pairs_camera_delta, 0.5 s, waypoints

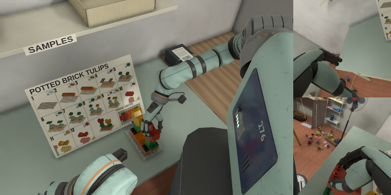R 29 129 842, 19 87 45, -86 37 -36, 26, tips 13 19 104, 20 57 105, 5 58 105. L -159 222 486, -4 66 75, 99 14 -7, 81, tips 13 10 103, 18 -89 104, 3 -90 105. Base. Camera 1630, 4 -66 -75

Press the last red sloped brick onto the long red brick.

R: position x=+1 y=-2 z=+0 rotation rx=+0.5 ry=-0.8 rz=-0.6 grip=-15 thumb thumb_x=+3 thumb_y=+27 thumb_z=-9 index index_x=-2 index_y=-14 index_z=-4 middle middle_x=-1 middle_y=-13 middle_z=-5 | L: position x=+0 y=+0 z=+0
